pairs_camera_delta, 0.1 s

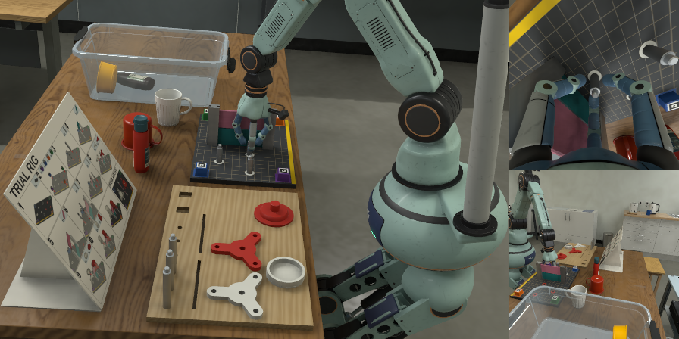R -10 -75 1675, -8 85 52, -86 20 -47, 30, tips 0 -23 147, 20 11 146, -21 12 147. Base. Camera 862, 8 -85 -52

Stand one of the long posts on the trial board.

position x=+1 y=-9 z=-5 grip=-1 thumb thumb_x=+0 thumb_y=+0 thumb_z=+0 index index_x=+0 index_y=+0 index_z=+0 middle middle_x=+0 middle_y=+0 middle_z=+0 | base forward=+0 left=+0 turn_left=+0.0
